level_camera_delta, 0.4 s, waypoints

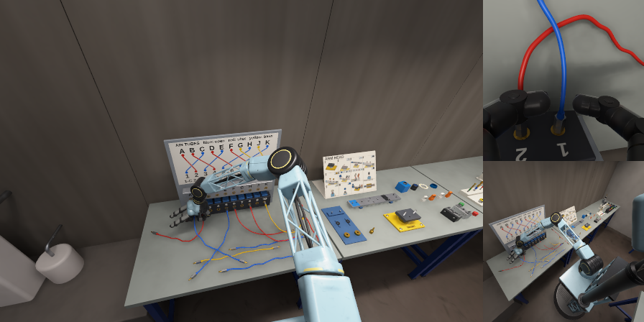R -273 927 700, -26 97 2, -93 -24 -29, 23, tips 0 -26 159, 30 124 157, 0 20 160, -30 125 157. Base. Head -9 36. Camera 1009, 0 58 81, 100 0 0

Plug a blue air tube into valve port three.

R570480420502444490496t500503500i500500500m500501499r500501500 B500500500 E499500
